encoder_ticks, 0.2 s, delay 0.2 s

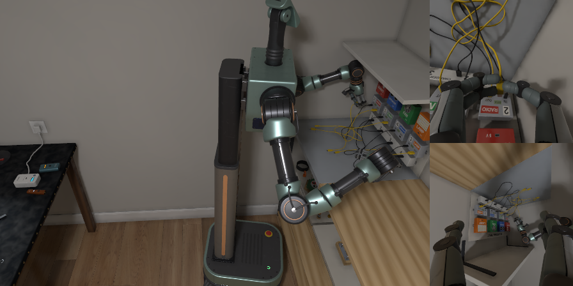R joints 11 41 122 86 -80 -127, 476 -177 286, 30 76 -58, -93 36 0, 126, tips 0 -75 146, 12 74 147, -12 74 147. L joints 22 36 95 25 -100 -67, 557 470 164, 28 19 -94, -41 91 6, 4, tips 0 10 129, 12 -10 129, -12 -13 131. Torso joints 799. Base. Camera -14 -1218 1096, -10 79 -60, 99 13 0
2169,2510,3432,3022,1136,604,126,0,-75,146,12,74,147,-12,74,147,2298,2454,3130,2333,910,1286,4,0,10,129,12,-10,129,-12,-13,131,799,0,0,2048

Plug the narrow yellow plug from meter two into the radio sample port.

2169,2512,3432,3023,1137,604,126,0,-75,146,12,74,147,-12,74,147,2281,2515,3112,2392,950,1280,0,0,-7,115,12,3,121,-12,5,120,799,7,-29,2051
